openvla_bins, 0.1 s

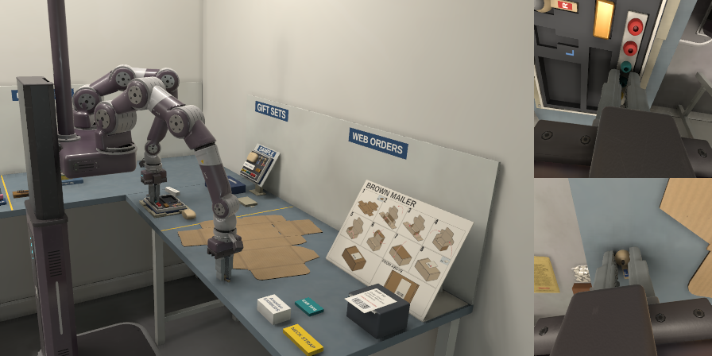R -132 295 1491, -5 96 29, 75 -15 64, 17. L -469 86 2027, -4 95 29, -85 12 -52, 10. Base. Camera 742, 4 -95 -29

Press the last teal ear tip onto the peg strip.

128 128 128 128 128 128 29 128 127 127 128 128 128 15 128 128 128
